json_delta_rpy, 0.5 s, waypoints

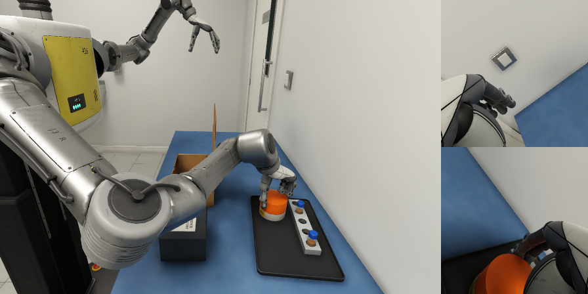R 692 -89 57, 0 0 -100, 87 50 0, 72, tips 11 7 134, 27 95 135, 6 95 135, -11 46 60. L 448 505 464, 0 0 -100, -100 0 0, 104, tips 9 10 133, 25 -112 135, 6 -113 135, -11 -113 131. Base. Camera 493 -668 480, 4 92 -40, 100 -3 4

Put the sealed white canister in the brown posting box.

{"right": {"position": {"x": -2.5, "y": 44.4, "z": 183.7}, "rotation": {"roll": 0.0, "pitch": 0.1, "yaw": 25.9}, "grip": 0.55, "thumb": {"thumb_x": 3.0, "thumb_y": 38.9, "thumb_z": -5.9}, "index": {"index_x": -2.3, "index_y": -20.3, "index_z": -1.2}, "middle": {"middle_x": 0.7, "middle_y": -18.2, "middle_z": -2.9}, "ring": {"ring_x": 0.0, "ring_y": -0.2, "ring_z": 0.2}}, "left": {"position": {"x": 0.6, "y": 0.2, "z": -0.3}}, "base": {"forward": 0.0, "left": 0.1, "turn_left": 0.0}}
